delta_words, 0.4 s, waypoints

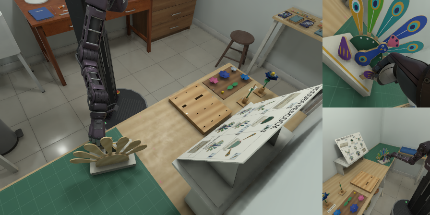R -211 749 384, -20 94 -27, 26 -22 -94, 0, tips 13 34 104, 20 43 106, 5 44 105, -8 36 47, -18 35 42. Base. Camera 791, 6 78 63, 100 -8 0

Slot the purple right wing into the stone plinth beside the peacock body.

R down 12 away 1 tipaway 0t508539473i492475485m498480486r500500500l500500500 B500500500
